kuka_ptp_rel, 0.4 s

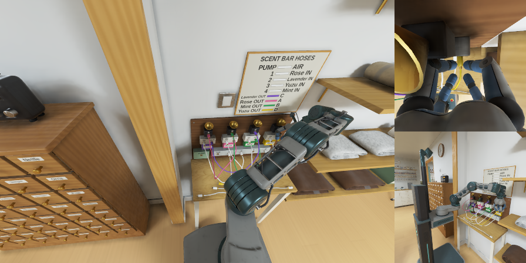R joints 13 55 47 55 -58 67 128, 541 -420 231, 32 11 -94, -71 -63 -31, 28, tips 0 -23 158, 23 0 157, 0 23 158, -23 0 157. Torso joints 550. Base. Camera 24 154 810, 75 -8 -66, -11 -99 0

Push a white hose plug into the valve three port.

PTP_REL {A1 -2.00, A2 7.34, A3 -3.84, A4 2.54, A5 -4.89, A6 1.50, A7 -0.87}
GRIP(27.9)
SET_base({forward 0.1, left 0.0, turn_left 0.05})
